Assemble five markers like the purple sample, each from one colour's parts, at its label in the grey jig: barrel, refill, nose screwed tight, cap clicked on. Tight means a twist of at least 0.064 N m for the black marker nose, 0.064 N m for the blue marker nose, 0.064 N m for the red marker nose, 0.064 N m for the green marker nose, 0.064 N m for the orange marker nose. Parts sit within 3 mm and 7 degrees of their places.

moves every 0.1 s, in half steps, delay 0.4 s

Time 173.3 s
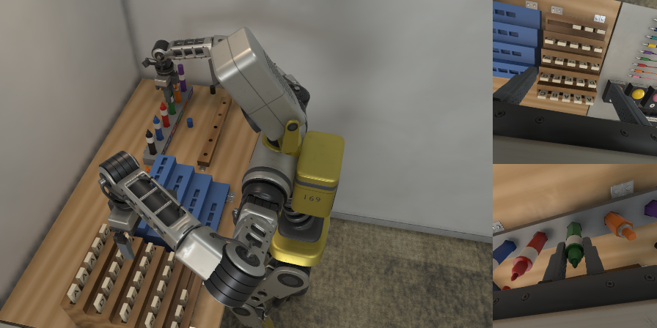C548 R427767572500600500524500597025e497702560 L442706377500600500474500404110e496665331

R498502501501620502500
R498502501501620502500
R498502501501618502500
R498502501500620500500
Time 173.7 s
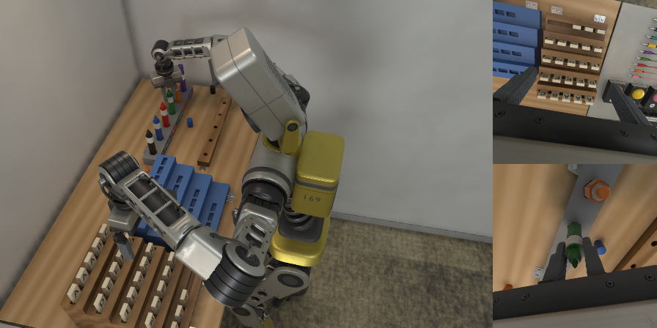C548 R427767572501600500595499532025e497701560 L442706377500600500474500404110e496665331

R498502501500620500500
R499502503503620501500
R499502503503612501500
R499502503500570500500
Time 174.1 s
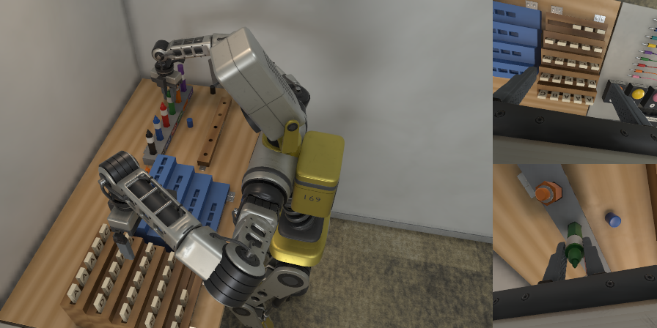C548 R427767572500600500590500456025e497699559 L442706377500600500474500404110e496665331

R499500503500526500500
hold
hold
R500500500503500501512
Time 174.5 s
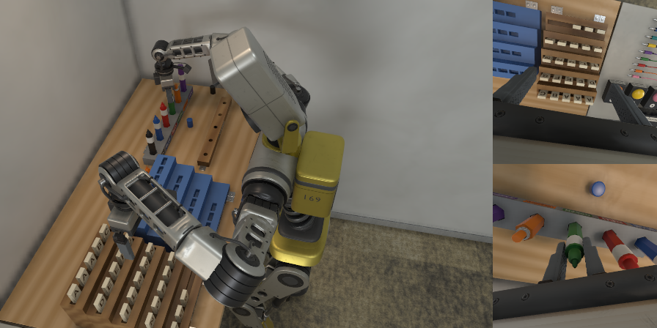C548 R427767572500600500518500402025e496699559 L442706377500600500474500404110e496665331

hold
hold
hold
R500500500500492500500
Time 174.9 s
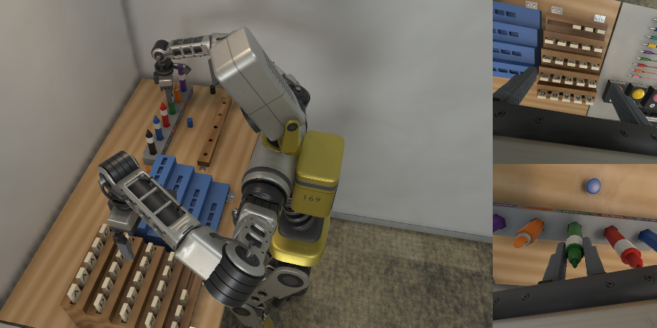C548 R427767572500600499513499401025e496699559 L442706377500600500474500404110e496665331

R500500500500452500500
R500502500500408500500e497498499
R500502500500388500500
R500498500500384500500
